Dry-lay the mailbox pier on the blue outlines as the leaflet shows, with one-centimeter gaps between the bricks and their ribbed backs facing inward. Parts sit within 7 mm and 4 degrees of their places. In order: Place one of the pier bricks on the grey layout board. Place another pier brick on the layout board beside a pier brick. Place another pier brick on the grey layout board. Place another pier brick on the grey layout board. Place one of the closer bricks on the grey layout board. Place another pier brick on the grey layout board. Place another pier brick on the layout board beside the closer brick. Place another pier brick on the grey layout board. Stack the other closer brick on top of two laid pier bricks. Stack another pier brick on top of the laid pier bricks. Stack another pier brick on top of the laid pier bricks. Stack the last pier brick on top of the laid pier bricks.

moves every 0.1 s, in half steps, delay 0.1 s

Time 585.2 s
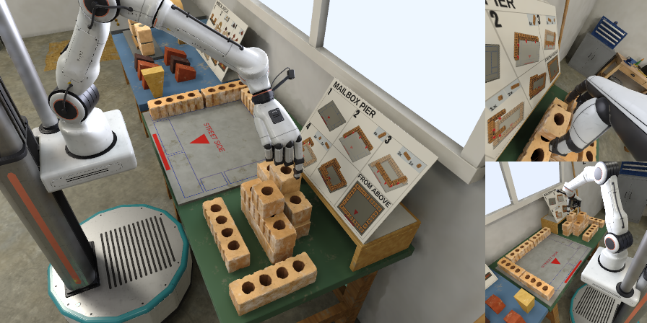C542 R532680451509600504542500409072t521503677i521631678m509562605r486557594l470556585e414574486

R505528496500514500500
R504542498500510500500i500497500
R498544499t500502500i500497500
R497536500i500497500
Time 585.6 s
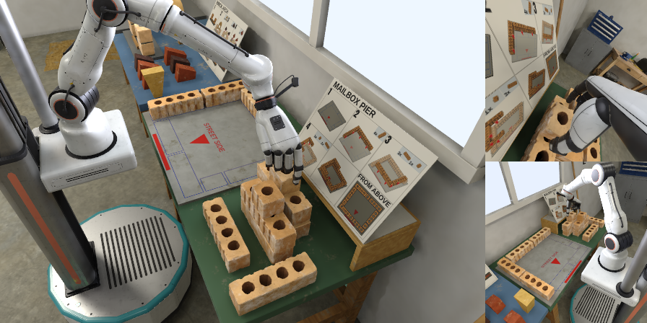C542 R533689450509600504536500407068t521505677i522627678m509562605r486557594l470556585e419577486

R497526500t500502500i500497500
R497512500t500502500i500497500
Ri500497500
R497498500t500502500i500497500
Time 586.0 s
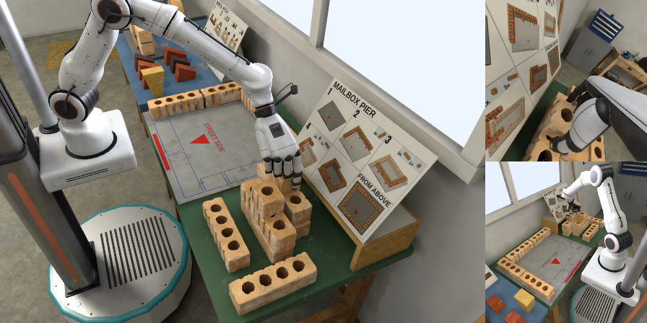C542 R532692451509600503536500407063t521507677i522622678m509562605r486557594l470556585e420578486

Rt500502500i500497500
Rt500503500i500497500
Ri500496500
Rt500503500i500496500
Ri500501500
Rt500503500
Rt500503500
hold
Rt500503500i500501500
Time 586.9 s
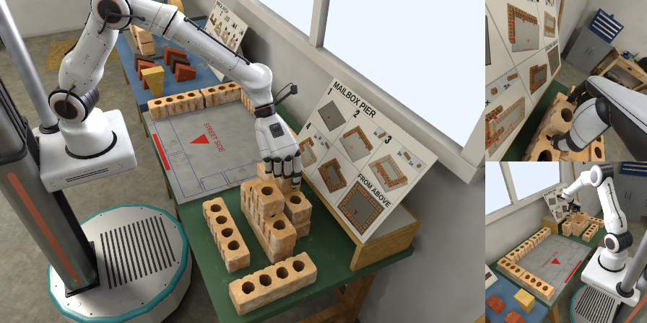C542 R532693451509600503536500407055t521514677i522620678m509562605r486557594l470556585e420578486

Rt500503500
Rt500503500
Rt500500499i500499500
Rt500507499i500492499m500500498r500500498l500500498
Rt501516499i501483499m500499495r500500496l501500496
Rt502526497i502475497r500500496
Ri502476498m500500495r500500496l501501496
Rt501529496i502472497m500500495r500500496l501501496
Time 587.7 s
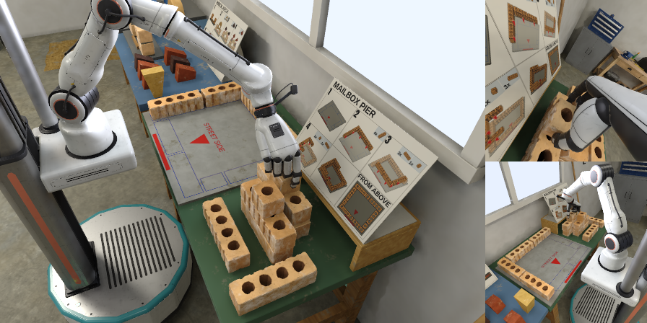C542 R532693451509600503536500407051t522517677i522617678m509561601r486557590l470556581e420578486

Rm500500496r500501496
Rm500500496r500501496l500501497
Rm500500496r500501496l500501497
Rm500500496r500501496l500501497
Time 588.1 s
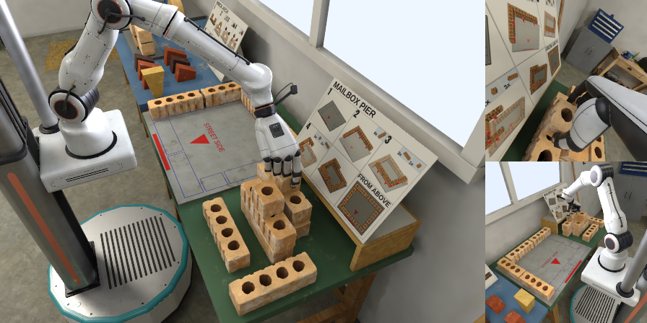C542 R532693451509600503536500407051t521517677i521617678m509561595r486558585l470558576e420578486

Rm500501496r499501497l500501497
hold
R498494499m500502498r499502498l500501498
R498482499
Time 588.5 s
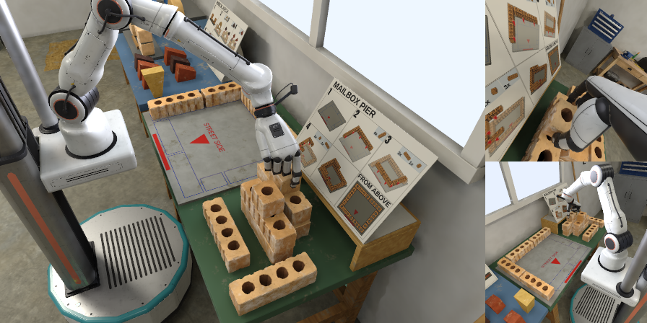C542 R532693451509600503536500407051t521517677i521617678m509562590r486559581l469559573e420578486

R498466499
R497444500
R496426502
R495410504500496500500
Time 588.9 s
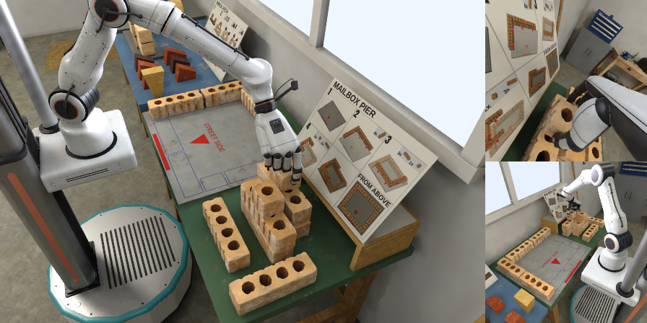C542 R532685450509599503536500407052t521517677i521617678m509564589r485560580l469559572e416575487

R491400506500492500500
R478394509500484500500
R465402517500476500500
R455432524500470500500
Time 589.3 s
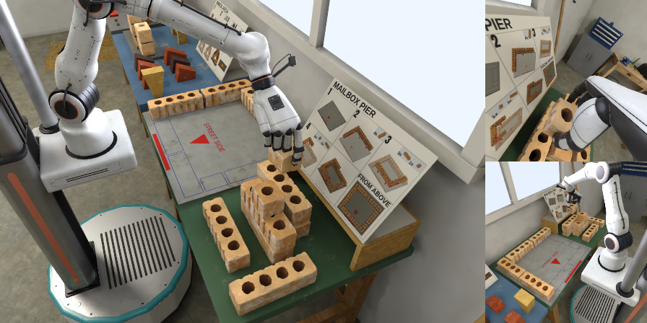C542 R529664452509599504544499410052t521517677i521617678m509564589r485560580l469559572e404568488

R453466527502464501500
R450492528502462501500
R448510526501462498500
R445524527503462500500
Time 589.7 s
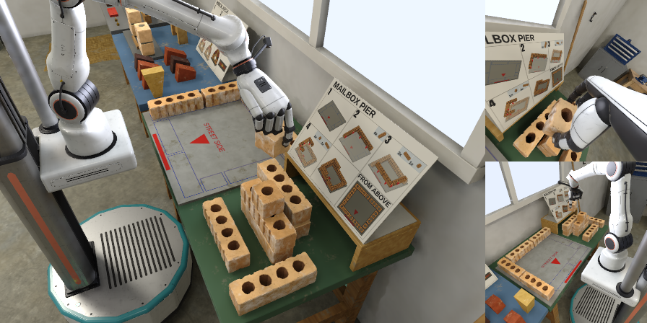C542 R519659458508600506566499425052t521517677i521617678m509564589r485560580l469559572e389563489

R445532527502462501500
R450534528502462501500
R451536526503464500500
R455532524503468500500t503528496r500501499
